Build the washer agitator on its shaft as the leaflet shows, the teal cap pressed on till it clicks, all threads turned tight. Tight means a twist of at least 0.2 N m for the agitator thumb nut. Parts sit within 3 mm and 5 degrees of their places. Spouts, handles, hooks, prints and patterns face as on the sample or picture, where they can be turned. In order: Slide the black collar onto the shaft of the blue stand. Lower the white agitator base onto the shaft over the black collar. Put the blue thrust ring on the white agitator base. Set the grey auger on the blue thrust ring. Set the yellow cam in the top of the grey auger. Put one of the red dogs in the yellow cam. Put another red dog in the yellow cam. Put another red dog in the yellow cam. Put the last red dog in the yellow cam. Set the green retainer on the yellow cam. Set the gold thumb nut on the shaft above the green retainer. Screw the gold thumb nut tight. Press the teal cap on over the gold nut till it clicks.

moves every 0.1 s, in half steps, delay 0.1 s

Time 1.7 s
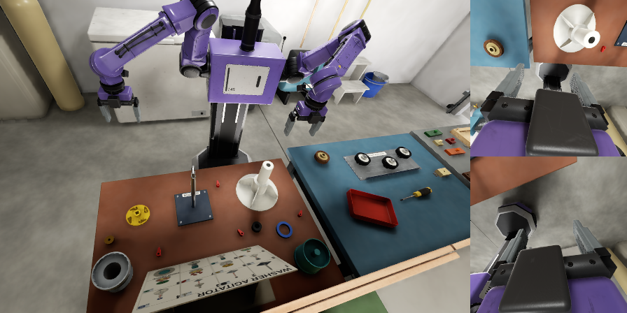C549 R422646404500600500401500485094e487558446 L587632396500600500401500485094e630564467

hold
hold
hold
B500500497
B500500489
B501500478
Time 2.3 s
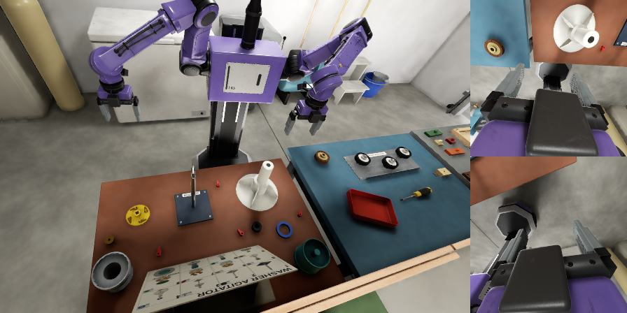C549 R422646405500600500401500485094e487556445 L587631396500600500401500485094e630563466

R498500502 B502500467
L496500499 B502500458
B502500449
R498500502 B502500441
L498498500 B503500434
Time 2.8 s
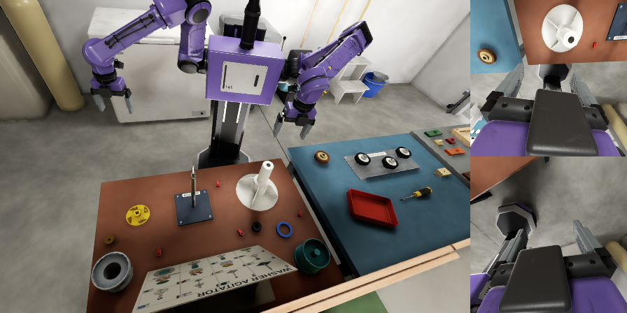C549 R411646418500600500400500498094e480556451 L573631389500600500400500497094e625563454

B503500428
R498500501 B504500422
B504500418
R499498503 L498500501 B504500416
B503500415
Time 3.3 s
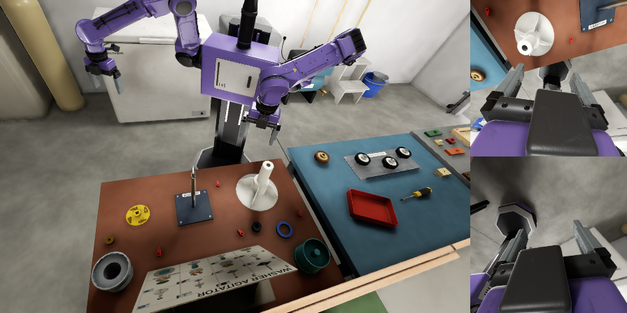C549 R392646451500600500403500524094e467556465 L540631381500600500403500524094e608563430

B504500415
B504500417
R500500500 B504500420
B503500424
B503500429
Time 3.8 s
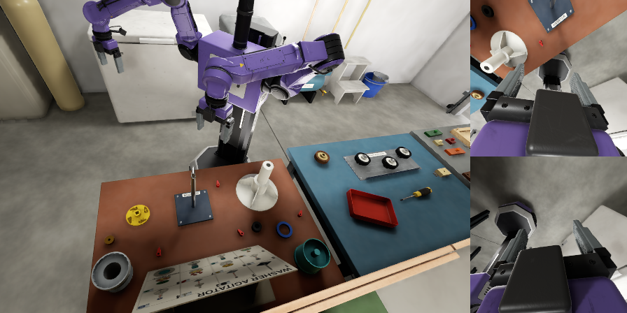C549 R382645494500600500414500551094e458556484 L503631382500600500414500551094e582563409

B503500435
B503500443
B502500452
R499500497 L503500499 B502500461
B501500471
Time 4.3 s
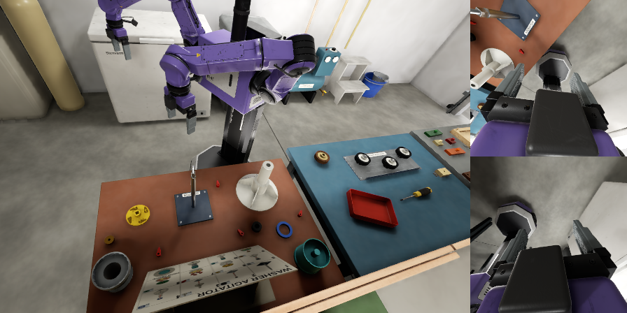C549 R383646524500600500427500568094e455556500 L478631390500600500427500568094e559563399

R502498497 L504498498 B501500481
hold
R500498496 L504500497 B506500499
B518500501
B532500501
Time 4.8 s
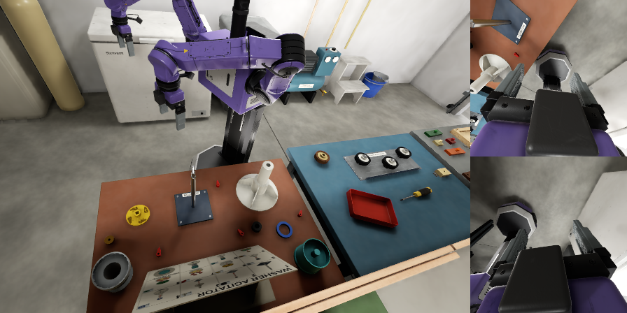C549 R384645535500600500432500573094e455556504 L470631394500600500432500573094e552563397

B544500500
B554500500
B561500499
B565500500
B565500500
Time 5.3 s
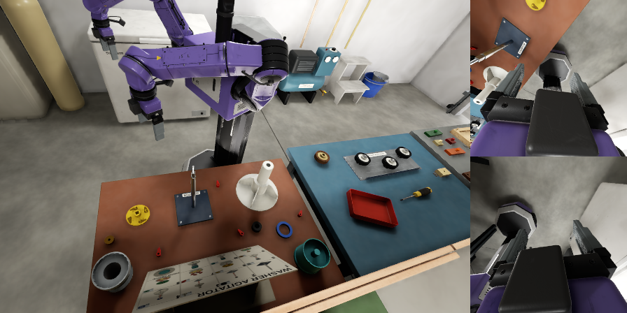C549 R367645518500600500432500573094e438556488 L453631378500600500432500573094e536563381

B562500500
B556500500
B547500500
B535500500
B521500500
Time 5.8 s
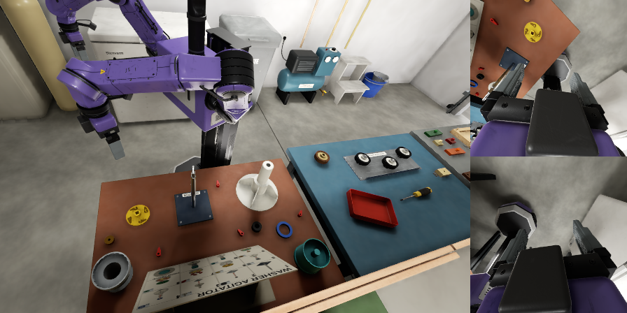C549 R346646498500600500432500573094e415556467 L432632358500600500432500573094e514563361

B508500502
B501500507
B500500515
B501500525
R498500495 L498502495 B501500535
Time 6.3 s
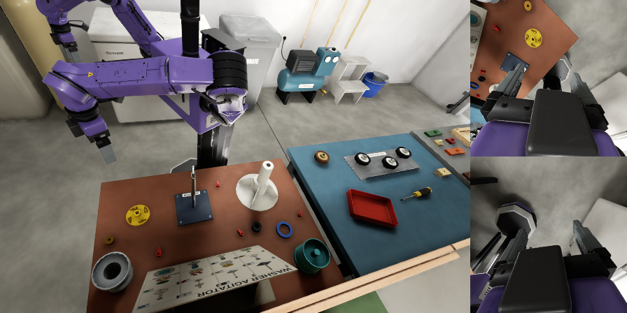C549 R340645492500600500431500572094e411556462 L429631353500600500431500572094e511563357

B501500544
R502498497 B502500552
R503498499 L504498501 B503500558
B503500565
B503500571
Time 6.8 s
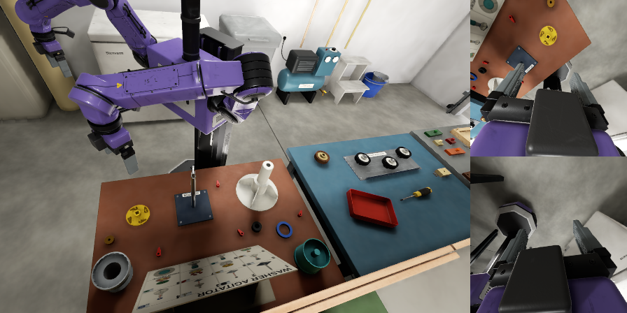C549 R337645466500600500420500560094e411556449 L446631344500600500420500560094e527563362

R500500497 L501500498 B503500577
B503500580
B503500583
B503500585
L501500502 B503500587
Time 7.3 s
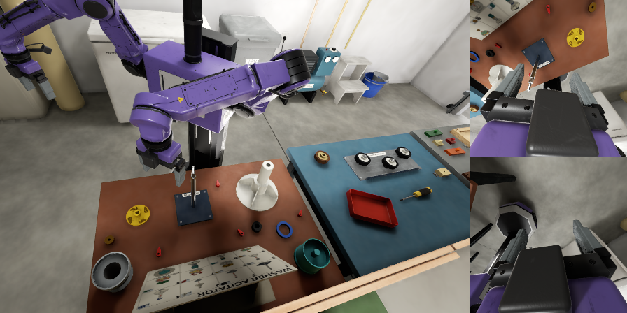C549 R340645423500600500407500536094e416556428 L479631335500600500407500536094e551563375

B503500587
B504500585
B504500582
B503500579
B502500575
